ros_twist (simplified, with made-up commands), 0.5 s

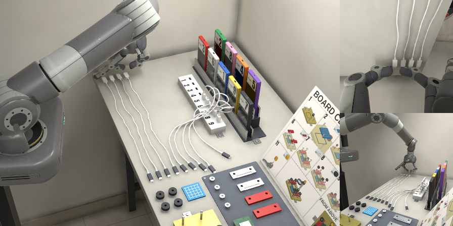R 347 564 51, -15 13 -98, -94 -31 11, 15, tips 0 -20 158, 30 125 157, 0 18 160, -30 125 157. Base. Camera 361 -1024 1251, 7 74 -67, 100 -9 1

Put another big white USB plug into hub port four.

twist: {linear: {x: 0.011, y: -0.019, z: -0.091}, angular: {x: 0.00, y: 0.00, z: 0.00}}
gripper: {position: 0.015}
thumb: {thumb_x: 0.000, thumb_y: 0.000, thumb_z: 0.000}
index: {index_x: 0.000, index_y: 0.000, index_z: 0.000}
middle: {middle_x: 0.000, middle_y: 0.000, middle_z: 0.000}
ring: {ring_x: 0.000, ring_y: 0.000, ring_z: 0.000}
cmd_vel: {linear: {x: 0.000, y: 0.000}, angular: {z: 0.000}}
